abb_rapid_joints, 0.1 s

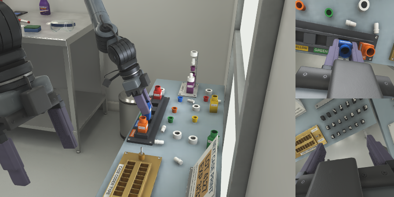R joints -19 -4 4 127 9 -87 -14, 380 -275 272, 34 0 -94, 0 -100 0, 94. L joints -28 30 -32 104 19 -51 43, 266 255 75, 38 11 -92, 28 -96 0, 27. Torso joints 757. Base. Camera 713 -544 586, -43 78 -46, 87 49 1
T_ROB_R: MoveAbsJ [-19.3,-3.7,4.3,126.9,8.6,-87.4,-14.2], vmax, fine, tool0;
T_ROB_R: g_MoveTo 94.0;
T_ROB_L: MoveAbsJ [-27.6,30.4,-31.7,104.4,18.9,-51.2,43.0], vmax, fine, tool0;
T_ROB_L: g_MoveTo 26.6;
Set_torso [757.3];
Set_base [0.0,0.0,0.0];

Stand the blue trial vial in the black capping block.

T_ROB_L: MoveAbsJ [-27.2,30.0,-31.6,103.1,18.2,-50.3,43.2], vmax, fine, tool0;
T_ROB_L: g_MoveTo 21.6;
Set_base [0.0,-0.1,0.0];
